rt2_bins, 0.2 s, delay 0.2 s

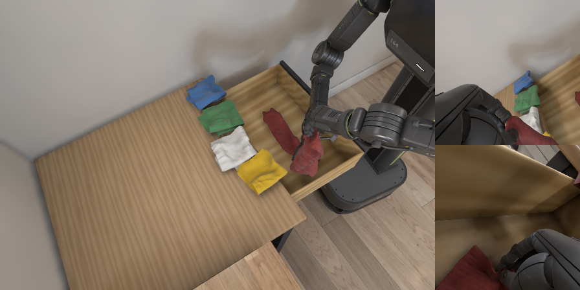R 440 48 688, -11 -9 -99, 76 63 -14, 0, tips 14 44 100, 20 49 106, 4 48 105, -10 43 102, -23 44 92. L 532 131 1134, 5 -13 -99, -37 92 -14, 0, tips 14 -38 102, 17 -51 105, 3 -47 105, -10 -45 102, -23 -46 92. Base. Camera 873 429 1802, -11 -48 -87, -92 38 -9

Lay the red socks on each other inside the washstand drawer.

0 128 128 128 128 128 128 216 128 119 130 128 132 129 128 130 129 128 129 128 129 129 128 128 128 128 128 128 128 255 128 128 128 128 128 128 128 128 128 128 128 128 128 128 128 128 128 128
